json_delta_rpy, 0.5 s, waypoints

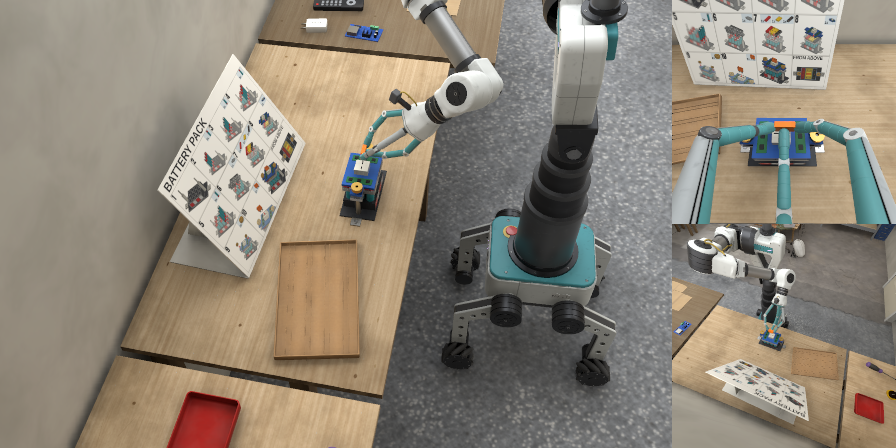R 462 183 939, 69 -3 -73, -41 -84 -35, 18, tips 0 -20 199, 18 12 199, 4 -2 195. Base. Camera 268 1323 2176, 15 -60 -79, -98 -17 -6

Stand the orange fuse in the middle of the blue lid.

{"arm": {"position": {"x": 3.3, "y": 6.2, "z": -9.8}, "rotation": {"roll": -0.3, "pitch": -1.6, "yaw": 0.3}, "grip": 0.02, "thumb": {"thumb_x": 0.0, "thumb_y": 4.1, "thumb_z": -1.0}, "index": {"index_x": -3.0, "index_y": -6.9, "index_z": -1.1}, "middle": {"middle_x": -3.1, "middle_y": 2.0, "middle_z": 2.2}}, "base": {"forward": 0.0, "left": -0.2, "turn_left": 0.0}}
